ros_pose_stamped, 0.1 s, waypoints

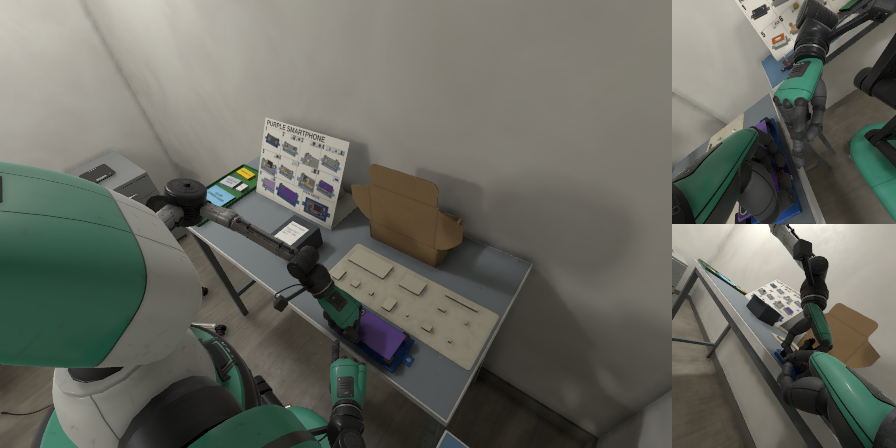R 287 -35 -7, 36 35 -87, 62 60 50, 0, tips 33 78 95, 29 110 121, 6 40 64, -9 38 59, -22 37 54. L 345 15 19, -3 -1 -100, -10 99 -1, 3, tips 18 -33 106, 19 -58 107, 7 -44 65, -10 -41 59, -21 -41 53. Base. Camera 124 -321 760, 45 58 -67, 70 -70 -14
right_pose: {position: {x: 0.2872, y: -0.0353, z: -0.0069}, orientation: {x: 0.378, y: 0.889, z: 0.238, w: 0.099}}
right_gripper: {position: 0.0000}
right_thumb: {thumb_x: 0.0327, thumb_y: 0.0781, thumb_z: 0.0946}
right_index: {index_x: 0.0288, index_y: 0.1102, index_z: 0.1213}
right_middle: {middle_x: 0.0055, middle_y: 0.0404, middle_z: 0.0644}
right_ring: {ring_x: -0.0095, ring_y: 0.0378, ring_z: 0.0591}
right_little: {little_x: -0.0221, little_y: 0.0373, little_z: 0.0543}
left_pose: {position: {x: 0.3452, y: 0.0151, z: 0.0188}, orientation: {x: 0.051, y: -0.999, z: 0.004, w: 0.016}}
left_gripper: {position: 0.0027}
left_thumb: {thumb_x: 0.0177, thumb_y: -0.0334, thumb_z: 0.1064}
left_index: {index_x: 0.0187, index_y: -0.0582, index_z: 0.1075}
left_middle: {middle_x: 0.0068, middle_y: -0.0440, middle_z: 0.0652}
left_ring: {ring_x: -0.0103, ring_y: -0.0415, ring_z: 0.0586}
left_little: {little_x: -0.0214, little_y: -0.0411, little_z: 0.0532}
base: {forward: 0.0000, left: 0.0000, turn_left: 0.000}

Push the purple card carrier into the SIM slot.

right_pose: {position: {x: 0.2903, y: -0.0346, z: -0.0062}, orientation: {x: 0.378, y: 0.889, z: 0.238, w: 0.099}}
right_thumb: {thumb_x: 0.0331, thumb_y: 0.0778, thumb_z: 0.0945}
right_index: {index_x: 0.0288, index_y: 0.1103, index_z: 0.1212}
right_middle: {middle_x: 0.0055, middle_y: 0.0394, middle_z: 0.0657}
right_ring: {ring_x: -0.0096, ring_y: 0.0374, ring_z: 0.0591}
right_little: {little_x: -0.0218, little_y: 0.0374, little_z: 0.0546}
left_pose: {position: {x: 0.3449, y: 0.0152, z: 0.0185}, orientation: {x: 0.046, y: -0.999, z: 0.004, w: 0.020}}
left_gripper: {position: 0.0006}
left_thumb: {thumb_x: 0.0178, thumb_y: -0.0367, thumb_z: 0.1047}
left_index: {index_x: 0.0184, index_y: -0.0548, index_z: 0.1064}
left_middle: {middle_x: 0.0067, middle_y: -0.0440, middle_z: 0.0651}
left_ring: {ring_x: -0.0104, ring_y: -0.0416, ring_z: 0.0584}
left_little: {little_x: -0.0208, little_y: -0.0400, little_z: 0.0532}
base: {forward: -0.0003, left: 0.0000, turn_left: 0.000}
